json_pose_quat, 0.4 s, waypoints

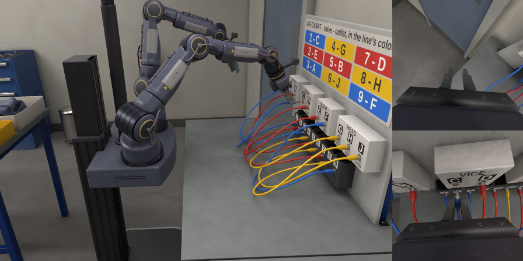R 673 60 204, 50 0 -86, 0 -100 0, 14. L 479 396 268, 39 31 -87, 63 -77 0, 24. Base. Camera 261 -1207 639, 1 92 -40, 100 -2 -3
{"right": {"position": [0.673, 0.060, 0.204], "rotation": [0.001, -0.966, 0.002, -0.260], "gripper": 0.014}, "left": {"position": [0.479, 0.396, 0.268], "rotation": [0.085, -0.910, -0.325, -0.243], "gripper": 0.024}, "base": [0.000, 0.000, 0.000]}

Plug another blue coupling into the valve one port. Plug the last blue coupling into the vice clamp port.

{"right": {"position": [0.674, 0.060, 0.202], "gripper": 0.000}, "left": {"position": [0.478, 0.400, 0.268], "rotation": [0.086, -0.908, -0.329, -0.243]}}
